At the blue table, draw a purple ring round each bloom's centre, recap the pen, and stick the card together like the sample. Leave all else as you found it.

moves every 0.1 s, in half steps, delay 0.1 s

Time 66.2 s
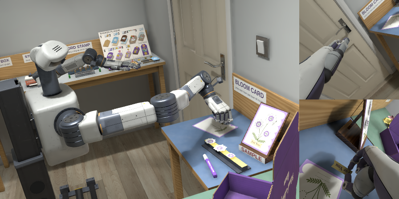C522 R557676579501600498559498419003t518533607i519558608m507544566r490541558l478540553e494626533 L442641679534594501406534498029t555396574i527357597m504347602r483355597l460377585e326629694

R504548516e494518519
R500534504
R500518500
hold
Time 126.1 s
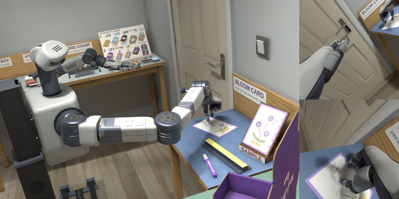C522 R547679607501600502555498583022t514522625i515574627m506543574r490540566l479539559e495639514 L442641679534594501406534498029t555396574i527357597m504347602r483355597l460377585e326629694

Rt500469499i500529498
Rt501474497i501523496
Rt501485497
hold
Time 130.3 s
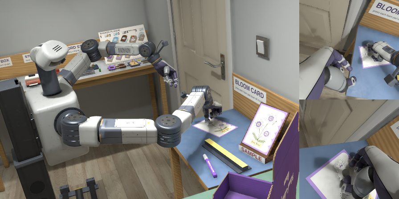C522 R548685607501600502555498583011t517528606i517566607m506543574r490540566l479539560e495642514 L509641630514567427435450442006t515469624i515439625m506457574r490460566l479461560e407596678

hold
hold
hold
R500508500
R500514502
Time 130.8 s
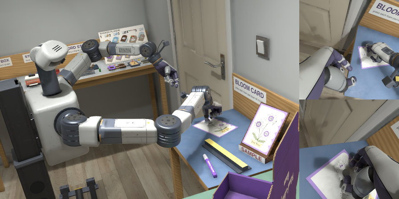C522 R547685607501600502555498583011t517528606i517566607m506543574r490540566l479539560e495642514 L509641630514566427436450442006t515469624i516438625m506457574r490460566l479461560e407596678

R500516502
R500512500
R500508500
R500504500
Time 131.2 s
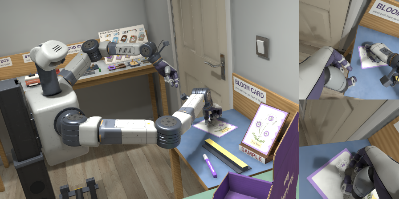C522 R547688607501600502555498583011t517528606i517566607m506543574r490540566l479539560e495643514 L509641630514567427436450442006t515469624i516438625m506457574r490460566l479461560e407596678

R500502500
hold
hold
R500502500
hold
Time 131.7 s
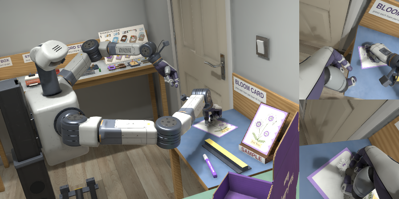C522 R547689607501600502555498583011t517528606i517566607m506543574r490540566l479539560e495643514 L509640630514567427436450442006t515469624i516438625m506457574r490460566l479461560e407596678

R500502500
R500502500
hold
hold
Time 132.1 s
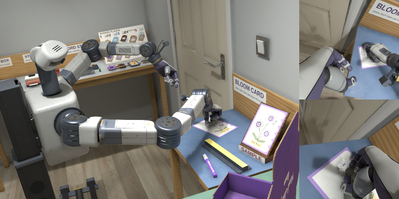C522 R547689607501600502555498583011t517528606i517566607m506543574r490540566l479539560e495643514 L509640630514567427436450442006t515469624i516438625m506457574r490460566l479461560e407596678

hold
Rt501505500i501496500
hold
Ri500496500
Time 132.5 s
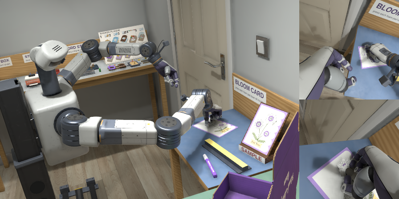C522 R547689607501600502555498583008t517530606i518564607m506543574r490540566l479539560e495643514 L509640630514567427436450442006t515469624i516438625m506457574r490460566l479461560e407596678

Rt500499500i500499500
Rt500500499i500498499m500500498r500500498l500500498
Rm500500497r500500497l500500497
Rt500502499i500498499m500500497r500500497
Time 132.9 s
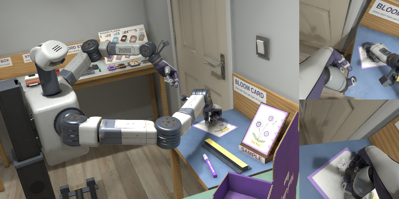C522 R547689608501600502555498583008t518530606i518563607m506543573r490540565l479539559e495643514 L509641630514567427436450442006t515469624i516438625m506457574r490460566l479461560e407596678

Rm500500497r500500497l500501498
Rm500500497r500501498l500501498
Ri500497499r500501498
hold
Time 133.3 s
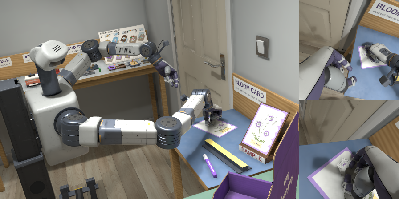C522 R547689607501600502555498583008t518531606i518563607m506543569r490541561l478540556e495643514 L509640630514567427436450442006t515469624i516438625m506457574r490460566l479461560e407596678

hold
R500500500
R500496500
R500494500e502490500
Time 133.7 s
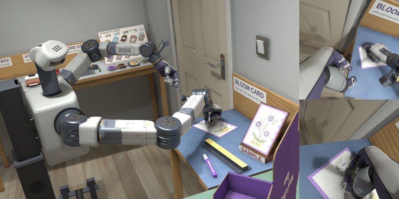C522 R547689607501600502555498583007t518531606i518563608m506543569r490541561l478540555e495643514 L509641630514567427436450442006t515469624i516438625m506457574r490460566l479461560e407596678

R500490500
R500486500
R500486500
hold
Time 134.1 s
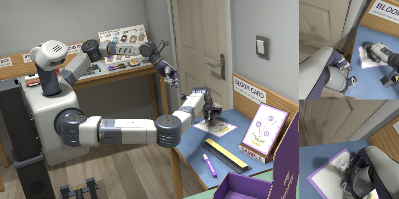C522 R547686607501600502555498583007t518531606i518563608m506543568r490541561l478540555e495641514 L509640630514567427436450442006t515469624i516438625m506457574r490460566l479461560e407596678

hold
hold
R498476500502504500500
R494454499506506497500
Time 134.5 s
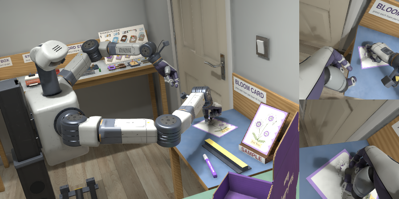C522 R547685607501600502556497583007t518531606i518563608m506543568r490541561l478540555e495641513 L509641630514567427436450442006t515469624i516438625m506457574r490460566l479461560e407596678

R483450496515514494500
R475462495523520491500
R473474493527524491500
R473476495529524491500
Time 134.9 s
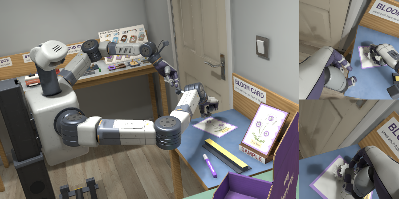C522 R543676607508598516566482573007t518531606i518563608m506543568r490541561l478540555e494640504 L509640629514566427435450442006t515469624i516438625m506457574r490460566l479461560e407596678

R471478495529524491500
R471478495527524491500
R471478495527524491500
R471478497529524489500
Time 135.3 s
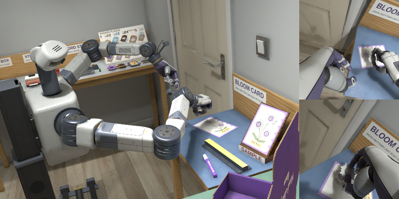C522 R538671607520592533575464555007t518531606i518563608m506543568r490541561l478540555e492645496 L509640630514566427435450442006t515469624i516438625m506457574r490460566l479461560e407596678

R471478497529524489500
R471478497527522491500
R471480495527524491500
R471480497527524489500e490536503
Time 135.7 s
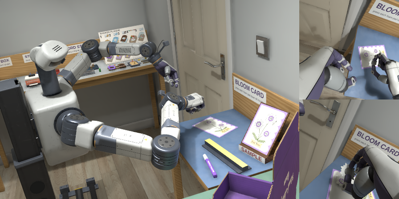C522 R532666606533582547579449533007t518531606i518563608m506543568r490541561l478540555e490653493 L509640630514566427436450442006t515469624i516438625m506457574r490460566l479461560e407596678

R471478497529524489500e491536507
R471478497529524491500e491536513
R472478499529524491500e492538521
R472478499527524489500e493538527
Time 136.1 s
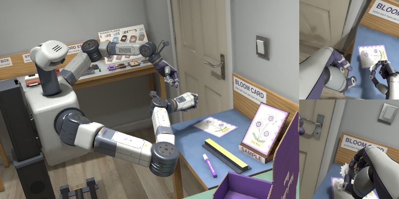C522 R526660606548568556579438507007t518531606i518563608m506543568r490541561l478540555e488661496 L509641630514567427436450442006t515469624i516438625m506457574r490460566l479461560e407596678

R472480499527524489500e492538533
R472482499527524491500e490538537
R476484499523520491500e492528533
R482488500515514494500
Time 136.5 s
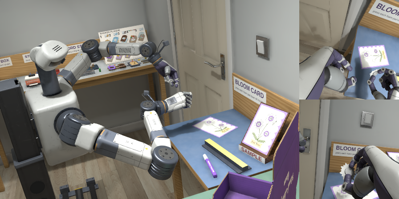C522 R521655606562553558573434482007t518531606i518563608m506543568r490541561l478540555e486668502 L509640630514567427436450442006t515469624i516438625m506457574r490460566l479461560e407596678

R492494501508508497500
R498500500
hold
hold
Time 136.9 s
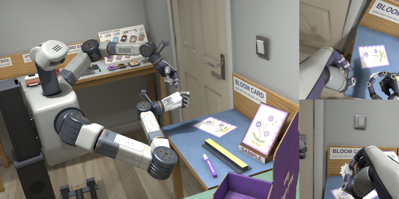C522 R520655606565550558571434477007t518531606i518563608m506543568r490541561l478540555e486669504 L509641630514567427436450442006t515469624i516438625m506457574r490460566l479461560e407596678

L512506481498500498500
L524514461496498496500
L534522446496496496500
L535524440496496496500
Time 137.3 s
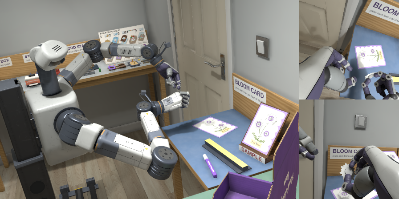C522 R520655606565550558571434477007t518531606i518563608m506543568r490541561l478540555e486669504 L513643623516565425435450442006t515469624i516438625m506457574r490460566l479461560e411597675

L526522449e531500470
L514522464
L508516479
L503512488
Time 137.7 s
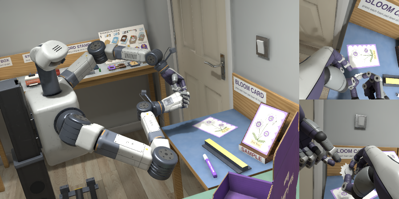C522 R520655606565550558572434477007t518531606i518563608m506543568r490541561l478540555e486669504 L517647614517564425435450443006t515469624i516438625m506457574r490460566l479461560e417597670

L501506494
hold
hold
hold
L501506494
